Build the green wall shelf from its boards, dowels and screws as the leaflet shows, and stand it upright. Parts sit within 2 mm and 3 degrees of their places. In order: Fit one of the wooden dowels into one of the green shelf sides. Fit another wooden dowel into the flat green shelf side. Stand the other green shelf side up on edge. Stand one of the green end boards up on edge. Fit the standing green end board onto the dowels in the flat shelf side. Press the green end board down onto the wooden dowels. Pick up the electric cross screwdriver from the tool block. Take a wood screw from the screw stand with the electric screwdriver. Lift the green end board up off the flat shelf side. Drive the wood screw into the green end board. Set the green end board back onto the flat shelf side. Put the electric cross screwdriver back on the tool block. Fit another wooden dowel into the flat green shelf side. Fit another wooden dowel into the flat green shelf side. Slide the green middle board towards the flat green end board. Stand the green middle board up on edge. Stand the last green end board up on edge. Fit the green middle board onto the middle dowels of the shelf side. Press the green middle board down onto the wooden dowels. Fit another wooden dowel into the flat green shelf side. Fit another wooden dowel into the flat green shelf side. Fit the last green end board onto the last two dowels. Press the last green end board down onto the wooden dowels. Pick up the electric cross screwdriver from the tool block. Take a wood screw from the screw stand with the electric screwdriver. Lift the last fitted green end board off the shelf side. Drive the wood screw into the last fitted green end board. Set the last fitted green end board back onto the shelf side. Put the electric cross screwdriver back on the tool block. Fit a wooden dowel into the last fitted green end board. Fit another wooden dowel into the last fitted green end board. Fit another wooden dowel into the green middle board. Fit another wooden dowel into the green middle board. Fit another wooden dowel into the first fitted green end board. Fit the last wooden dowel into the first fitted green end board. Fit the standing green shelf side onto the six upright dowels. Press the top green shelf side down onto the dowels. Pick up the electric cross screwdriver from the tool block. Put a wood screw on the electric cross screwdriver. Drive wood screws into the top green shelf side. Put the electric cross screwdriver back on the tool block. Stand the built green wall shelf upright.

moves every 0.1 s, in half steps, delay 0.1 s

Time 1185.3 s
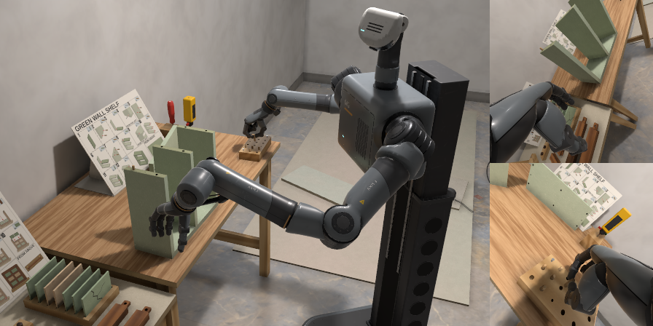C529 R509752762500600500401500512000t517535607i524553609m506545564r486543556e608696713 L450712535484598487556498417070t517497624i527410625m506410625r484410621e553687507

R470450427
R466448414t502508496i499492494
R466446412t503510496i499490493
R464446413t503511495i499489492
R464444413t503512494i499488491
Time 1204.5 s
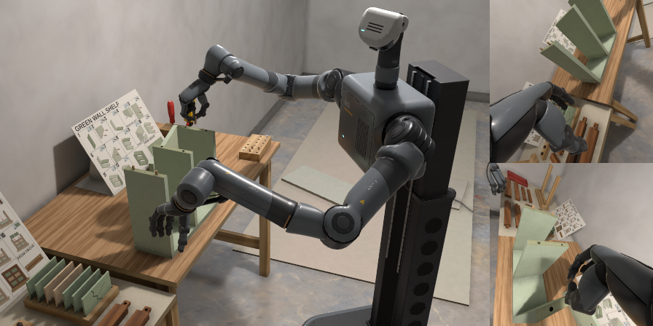C529 R454683654501600500407501464000t516535607i524552609m506545563r486543556e538677713 L450712535484598487556498417070t517497624i527410625m506410625r484410621e553687507

R432500425
R424516430499498502500
R426526438499498502500
R433528445
R450528459499498502500
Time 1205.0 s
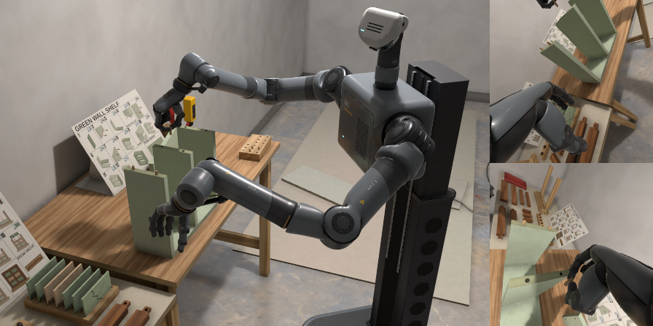C529 R435687637501600501407501462000t516535607i524552609m506545563r486543556e521676696 L450712535484598487556498417070t517497624i527410625m506410625r484410621e553687507

R473532479
R490528493
R498516499t504512494i499489493
Rt503508496i499493495
Rt503506497i499494496
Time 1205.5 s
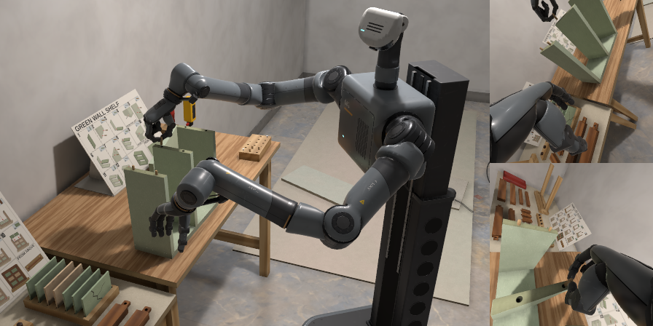C529 R431692634500600500408500462000t516535608i524552609m506545563r486543556e520678693 L450712535484598487556498417070t517497624i527410625m506410625r484410621e553687507

hold
R500504500t503507497
R499510502
R499514502
R500512500
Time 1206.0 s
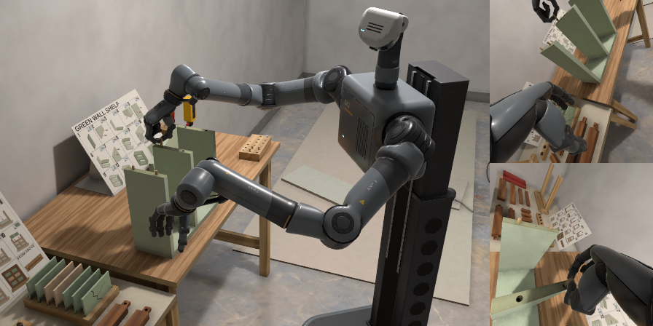C529 R431694634500600500408500462000t517535608i524553609m506545563r486543556e520678693 L450712535484598487556498417070t517497624i527410625m506410625r484410621e553687507

R500510500
R503512499t502508496i499493495
R504514498t503509496i500492495
R502512497t503511495i499490494
Rt503512494i499489493
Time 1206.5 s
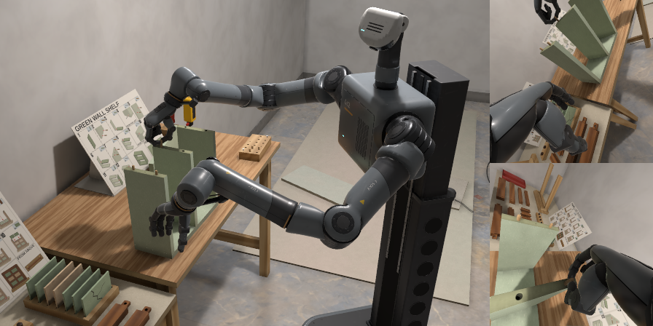C529 R430695634500600500408500462000t517535607i524553608m506545563r486543556e521679694 L450712535484598487556498417070t517497624i527410625m506410625r484410621e553687507

Rt503513493i499487492
Rt504515493i499486491
R501508498t502508497i500493496
R501504498t501500500i500499500
R500502500t500499500i500501500
Rt500498500i500502500
R499490497t500498500i500503500
R498472496t500497500i500503500
R493470493t501493501i501508500m500499504r500499504
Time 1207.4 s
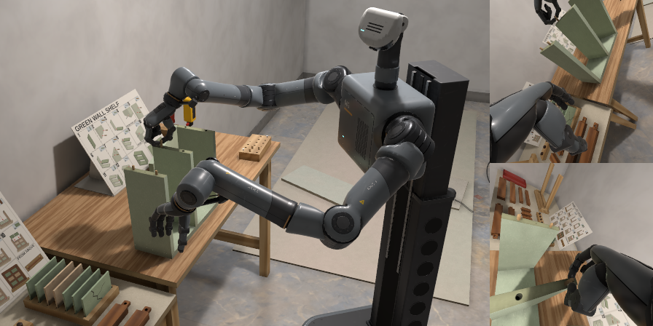C529 R430694634500600500408500462001t516532607i525555609m506545563r486543556e520678693 L450712535484598487556498417070t517497624i527410625m506410625r484410621e553687507

R486488488t501494500m500500506r500499505
R486510488t501498500m500500506r500499505
R492520494t500502500m500500506r500499505
R497530501m500500505r500499505
R499540502m500500505r500499504
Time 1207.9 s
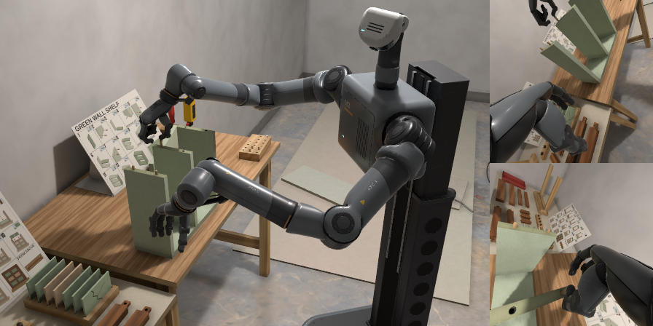C529 R428692632500600500408500462008t518529606i525563609m506544571r487541563e518678690 L450712535484598487556498417070t517497624i527410625m506410625r484410621e553687507

R497546501m500500503r500499503
R494552501t500500503
R493552500
Rt500498506
Rt500497507
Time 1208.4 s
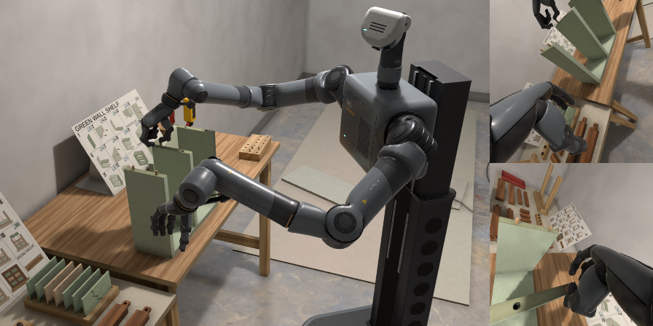C529 R429695632499600500408499462005t517532603i525563609m506544575r487540567e519679691 L451712535484598487556498417070t517497624i527410625m506410625r484410621e553687507

R491544499t500496508 L491506499
hold
R493546500t500495508
R496550499
R497552501t501494508
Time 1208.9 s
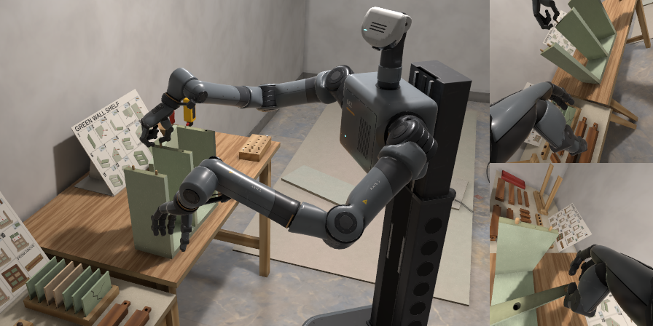C529 R429695632499600500408499462005t517532604i525563609m506544575r487540567e519679691 L451711535484598487556498417070t517497624i527410625m506410625r484410621e553687506

hold
Rt501492509
hold
Rt502491509
R494538501t502490509
R493516500t502489509 L490506500
R500494507 L490506500
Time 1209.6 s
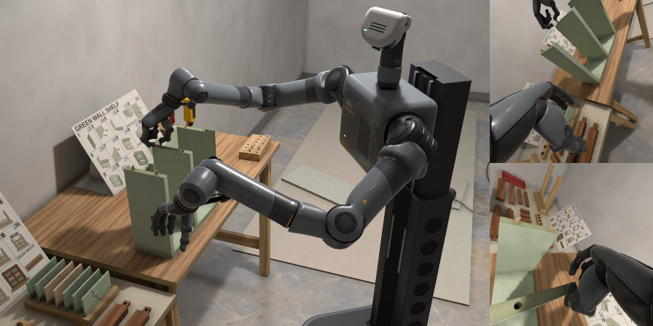C529 R429694632499600500408499462005t517532607i525563609m506544575r487540567e519678690 L451712535484598487556498417070t517497624i527410625m506410625r484410621e553687506

R513474523500498500500t502490506
R532466548500496500500
R553470575499494502500t499501498
R564484591500492500500t498506495
R563490596500492500500t498507494 L501500503
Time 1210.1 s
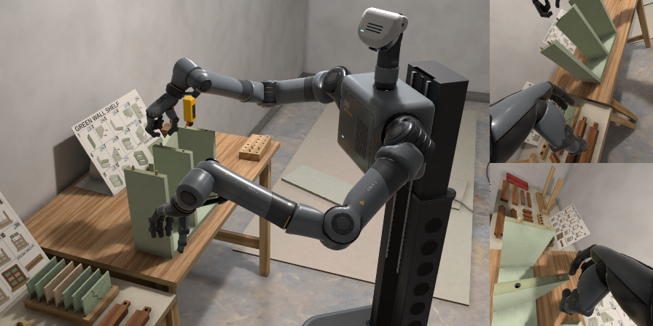C529 R436688644500600500409500459014t519523613i525563609m506544575r487540567e527677703 L450712535484598487556498417070t517497624i527410625m506410625r484410621e553687506

R561492592500492500500 L498502499
R562492590501492498500
R565492590501492498500 L501500498
R565494590499494497500
R562502590499494497500
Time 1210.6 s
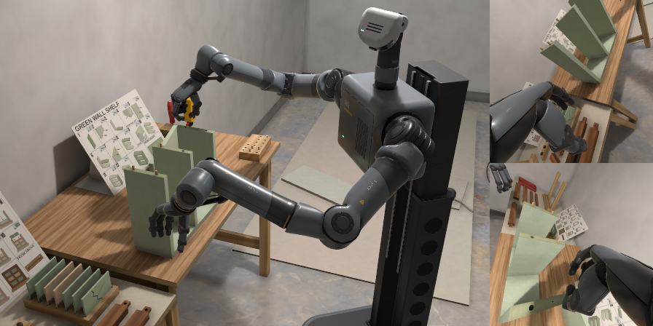C529 R454686669499600500412499452008t517529608i525563609m506544575r487540567e548677719 L450712535484598487556498417070t517497624i527410625m506410625r484410621e553687507

R559512591501492498500
R559522588502492497500
R558530585501492496500
R557540584499492497500
R557550584501492498500
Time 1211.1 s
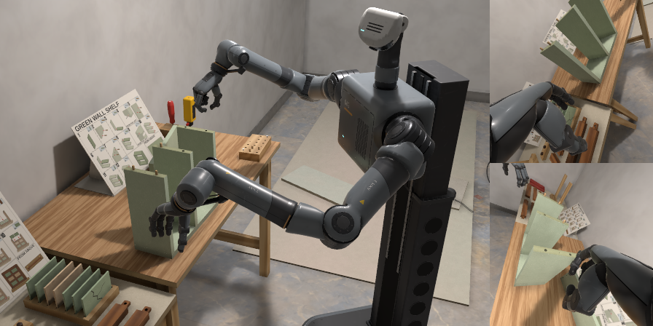C529 R470691692499600499415499447008t517529607i525563609m506544575r487540567e568686723 L450712535484598487556498417070t517497624i527410625m506410625r484410621e553687506

R554556580501492498500
R552562576501492498500
R549568574501494498500
R545574569501494498500
R545578566501492498500
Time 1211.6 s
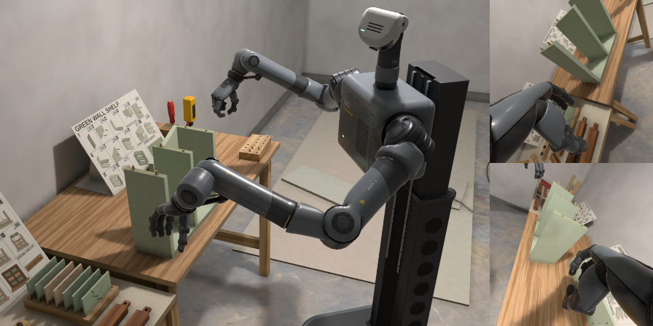C529 R485707712499600500419499442008t517529607i525563609m506544575r487540567e584694719 L450712535484598487556498417070t517497624i527410625m506410625r484410621e553687507

R545578566501492498500
R543578565500492500500
R543578565500494500500
R543578565501494498500
R543578565501494498500
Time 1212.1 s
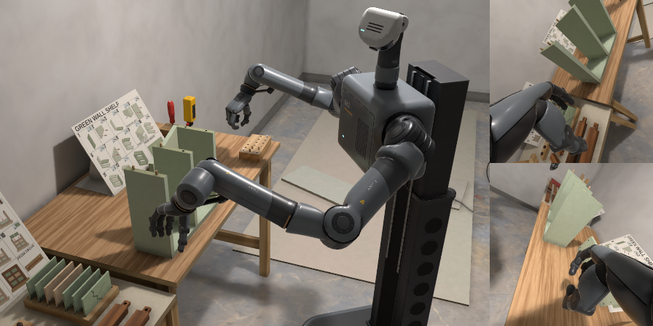C529 R497728730500600500423499436008t517529607i525563609m506544575r487540567e594699716 L450712535484598487556498417070t517497624i527410625m506410625r484410621e553687507

R543578565500492500500
R544578563500492500500
R542576562501494498500
R539572560501494498500
R533560551502494501500
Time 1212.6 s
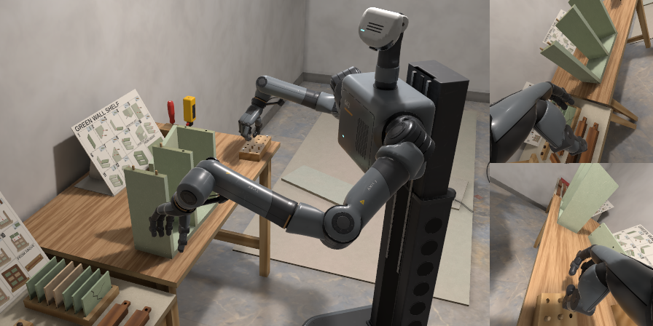C529 R509750747500600499427500431008t517529607i525563609m506544575r487540567e594700715 L450712535484598487556498417070t517497624i527410625m506410625r484410621e553687507

R525546538502496501500
R516528523
R508512510
hold
hold
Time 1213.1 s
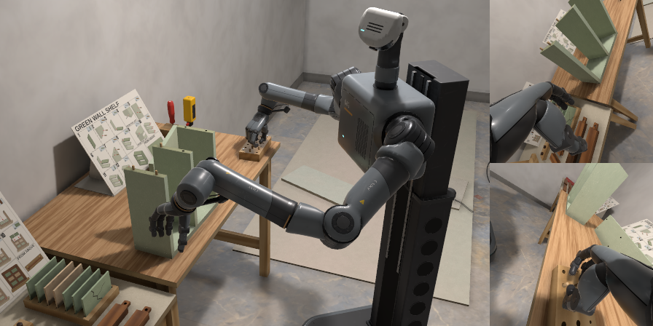C529 R514759754500600500429500429008t517529607i525563609m506544575r487540567e592700715 L450712535484598487556498417070t517497624i527410625m506410625r484410621e553687507

hold
hold
R502510501
R502520501
R500524500500498500500
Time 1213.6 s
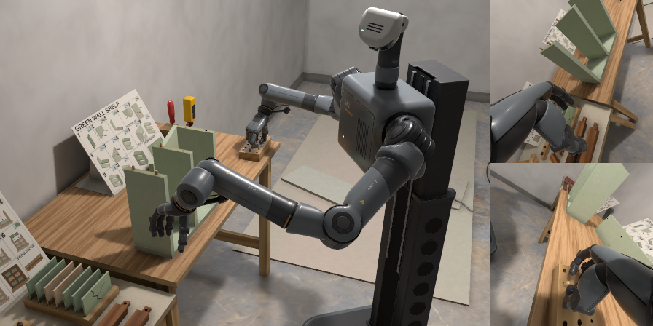C529 R514761754500600500429500429008t517529607i525563609m506544575r487540567e592700715 L450712535484598487556498417070t517497624i527410625m506410625r484410621e553687507

R500522500
R500512500
hold
hold
Rt500502500i499496500
R500500500
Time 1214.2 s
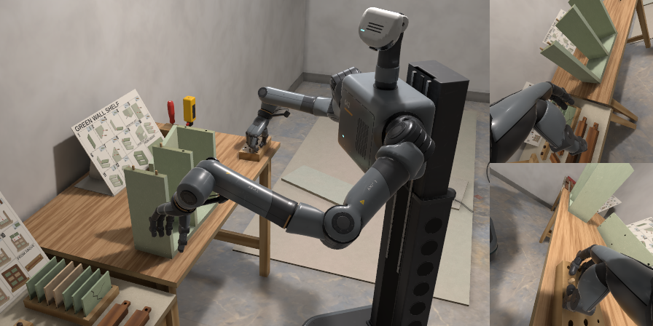C529 R515763754500600500430500429007t517529607i525562609m506544575r487540567e591701714 L450712535484598487556498417070t517497624i527410625m506410625r484410621e553687507

Rt500502500i499495500
Rt500502500i499495500
Rt500503500i500495500
Rt500503500i500495500
Rt500504500i499495500
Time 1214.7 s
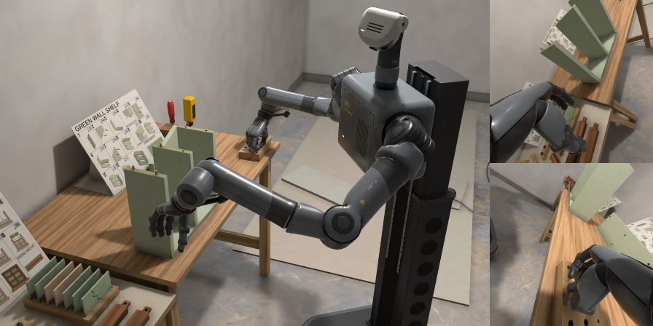C529 R514764754500600500430500429000t517533608i525555609m506544575r487540567e591701714 L450712535484598487556498417070t517497624i527410625m506410625r484410621e553687507

Rt500501500i500501500
R500500500t501502498i500497498m500500499r500500499
Rt501506497i499494496m500500497r500500497
Rt501508496i499491495
Rm500500497r500500497
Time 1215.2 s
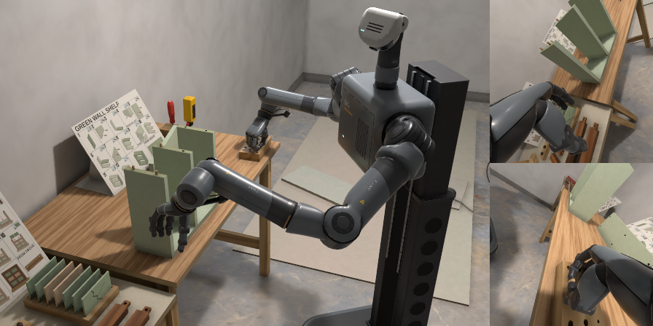C529 R514764754500600500430500429000t517535607i525553609m506544572r487540564e591701714 L450712535484598487556498417070t517497624i527410625m506410625r484410621e553687506

Rt501509497i499491495m500500497r500500497
Rt502506498i500493496m500500497r500500497
Rt502503499i500496497m500500497r500500497
Ri500495497m500500497r500500497
Rt501503499m500500497
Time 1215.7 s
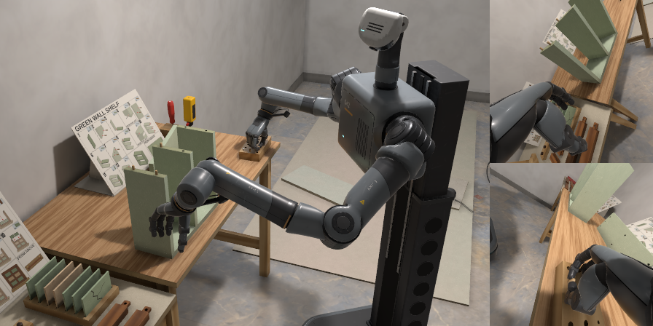C529 R514764754500600500430500429000t517535607i525553609m506544568r487540560e591701714 L450712535484598487556498417070t517497624i527410625m506410625r484410621e553687506

Rm500500497r500501498
hold
R500496500t501505498i499494496m500501498r500501499
R500488500m500501498r500501499
R500480500t501506498i499493496r500501499
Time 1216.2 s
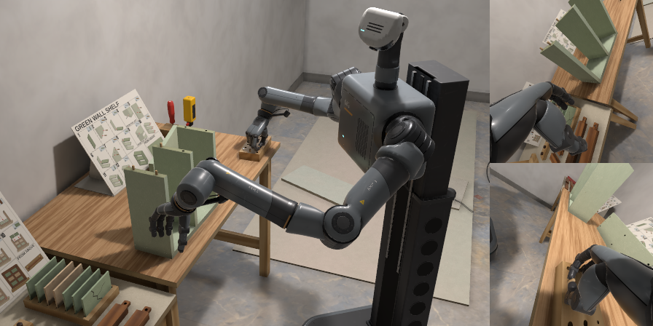C529 R514762754500600500430500429000t517535607i524553609m506545564r487541558e591701714 L450712535484598487556498417070t517497624i527410625m506410625r484410621e553687507

R502478501r500501499
R500474500
R501466498
R497460491
R490458476
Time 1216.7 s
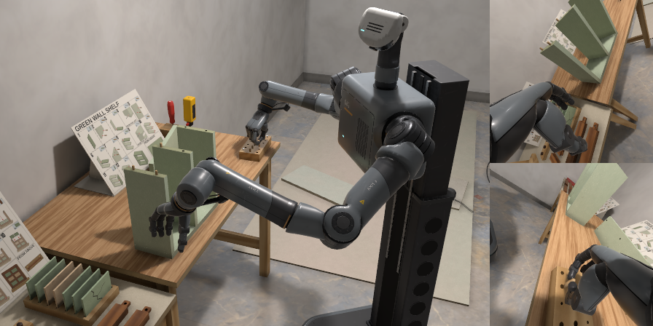C529 R514754754500600500430500429000t516535607i524553609m506545564r487542557e594699715 L450712535484598487556498417070t517497624i527410625m506410625r484410621e553687507

R478456454
R470450434500502500500
R463444422
R461442418t502506497i499492495r500501499
R461442415t503508497
